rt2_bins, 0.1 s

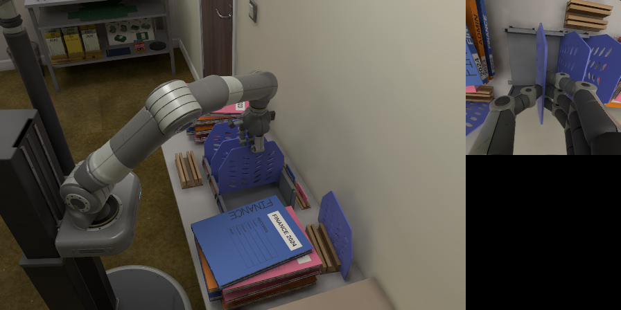R 551 294 271, -3 13 -99, -25 96 14, 0, tips 0 -13 175, 30 9 178, 0 9 178, -30 9 178. Base. Camera 413 -758 1181, 5 74 -67, 100 -5 1

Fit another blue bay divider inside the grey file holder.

0 128 128 118 128 128 128 255 128 128 128 128 128 128 128 128 128 128 128 128 128 128 128
